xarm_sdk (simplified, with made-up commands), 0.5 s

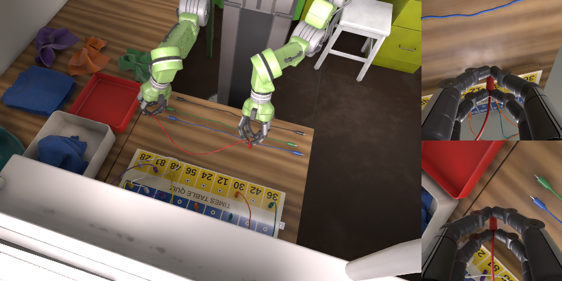R 426 -255 135, 8 -34 -94, -63 72 -31, 0, tips 18 -5 147, 18 7 147, -18 11 147, -18 -7 147. L 435 114 142, 35 8 -93, 18 97 16, 0, tips 18 3 148, 18 -8 148, -18 -11 146, -18 7 147. Base. Camera 911 99 942, -46 -13 -88, -30 95 2
right.set_servo_cartesian([426.4, -255.2, 135.4, -161.7, -8.8, -141.8])
right.set_gripper_position(0)
right.move_thumb(18.3, -5.2, 147.2)
right.move_index(18.4, 6.8, 147.2)
right.move_middle(-18.4, 11.5, 147.5)
right.move_ring(-18.4, -6.5, 147.0)
left.set_servo_cartesian([434.6, 114.0, 141.7, 170.5, 18.9, 166.1])
left.set_gripper_position(0)
left.move_thumb(18.3, 3.3, 147.8)
left.move_index(18.4, -8.3, 147.8)
left.move_middle(-18.4, -11.4, 146.5)
left.move_ring(-18.4, 6.9, 146.5)
base.move(0.0, 0.0, 0.0)

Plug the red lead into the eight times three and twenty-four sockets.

right.set_servo_cartesian([480.5, -208.1, 173.8, -172.2, 18.6, -163.2])
right.set_gripper_position(3)
right.move_thumb(18.3, 0.1, 145.2)
right.move_index(18.4, -0.2, 144.4)
right.move_middle(-18.4, 4.7, 144.6)
right.move_ring(-18.4, -0.4, 144.4)
left.set_servo_cartesian([481.7, 63.4, 175.5, 177.4, 28.0, 175.8])
left.move_thumb(18.3, -2.6, 145.0)
left.move_index(18.4, 1.0, 143.9)
left.move_middle(-18.4, -5.6, 144.0)
left.move_ring(-18.4, 1.9, 144.5)
base.move(-0.2, 0.0, 0.0)
